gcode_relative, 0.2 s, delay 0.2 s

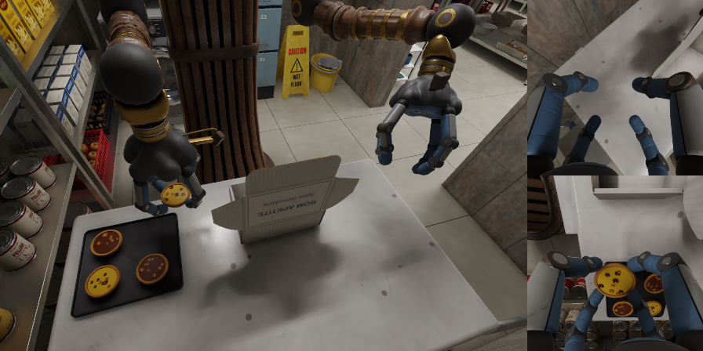R 641 -184 122, 1 0 -100, 73 -69 1, 61, tips 0 -41 178, 40 0 178, 0 40 178, -40 0 179. L 726 312 204, 56 -37 -74, -10 -92 38, 79, tips 0 50 179, 49 0 178, 0 -49 178, -49 0 178. Base. Camera 1018 -98 595, -62 20 -76, 25 97 4

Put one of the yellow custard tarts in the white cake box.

T1 G91 G1 X-1.0 Y45.9 Z0.1 A0.2 B-0.1 C-0.1 S46.3
T2 G91 G1 X0.0 Y0.0 Z0.0 A0.0 B0.0 C0.0 S79.8
